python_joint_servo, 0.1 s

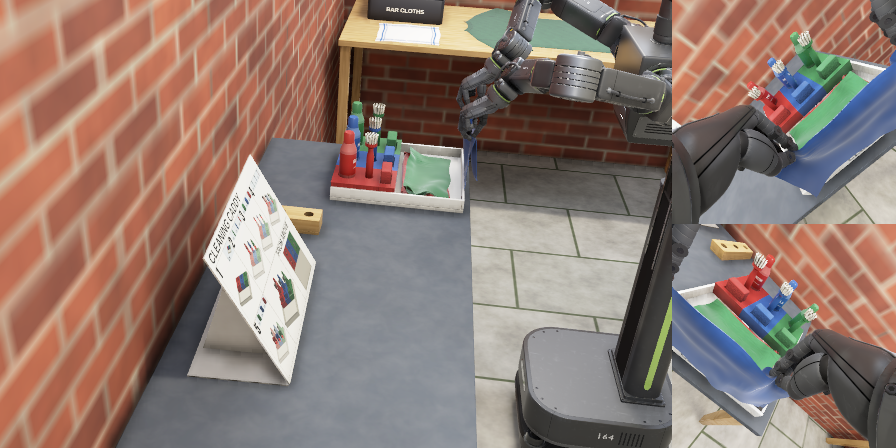R joints 116 36 -119 122 60 -63 92, 495 -91 190, 0 0 -100, 100 7 0, 0, tips 10 37 102, 21 39 104, 5 48 104, -9 36 47, -18 35 43. L joints 113 37 -117 122 60 -65 90, 496 91 187, 0 0 -100, -100 7 0, 0, tips 13 -34 103, 21 -41 105, 2 -41 103, -9 -36 47, -18 -35 43. Torso joints 761. Base. Camera 629 2003 996, 9 -86 -50, -99 -13 4
right.servo_j([2.016, 0.633, -2.085, 2.132, 1.054, -1.108, 1.602])
right.gripper.move(0.000)
right.move_thumb(0.010, 0.037, 0.102)
right.move_index(0.021, 0.039, 0.104)
right.move_middle(0.005, 0.048, 0.104)
right.move_ring(-0.009, 0.036, 0.047)
right.move_little(-0.018, 0.035, 0.043)
left.servo_j([1.966, 0.648, -2.035, 2.126, 1.039, -1.141, 1.574])
left.gripper.move(0.000)
left.move_thumb(0.013, -0.034, 0.103)
left.move_index(0.021, -0.041, 0.105)
left.move_middle(0.002, -0.041, 0.103)
left.move_ring(-0.009, -0.036, 0.047)
left.move_little(-0.018, -0.035, 0.043)
torso.move(0.761)
base.move(0.000, 0.000, 0.000)

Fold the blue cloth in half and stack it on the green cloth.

right.servo_j([1.984, 0.618, -2.088, 2.203, 0.990, -1.150, 1.698])
right.move_thumb(0.016, 0.057, 0.091)
right.move_index(0.015, 0.027, 0.098)
right.move_middle(0.004, 0.037, 0.099)
left.servo_j([1.946, 0.683, -2.054, 2.219, 0.973, -1.175, 1.645])
left.move_thumb(0.016, -0.059, 0.090)
left.move_index(0.015, -0.025, 0.097)
left.move_middle(0.004, -0.033, 0.098)
